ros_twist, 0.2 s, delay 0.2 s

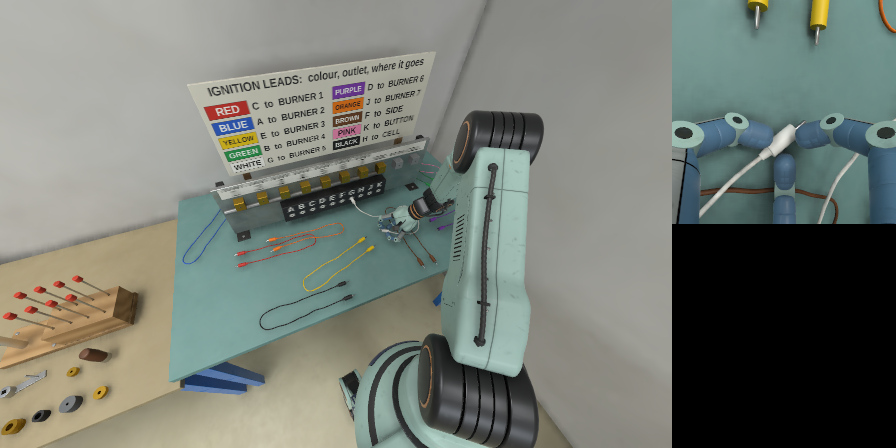R 462 -207 827, 31 43 -85, 95 -16 27, 21, tips 0 -18 132, 16 9 132, -16 10 132. Base. Camera 40 181 1547, 57 -24 -78, -38 -92 0

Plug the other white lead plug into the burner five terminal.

twist: {linear: {x: 0.000, y: 0.000, z: 0.000}, angular: {x: 0.00, y: 0.00, z: 0.00}}
gripper: {position: 0.010}
thumb: {thumb_x: 0.000, thumb_y: 0.012, thumb_z: -0.004}
index: {index_x: 0.006, index_y: 0.003, index_z: 0.002}
middle: {middle_x: 0.017, middle_y: -0.008, middle_z: -0.001}
cmd_vel: {linear: {x: 0.000, y: 0.000}, angular: {z: 0.00}}
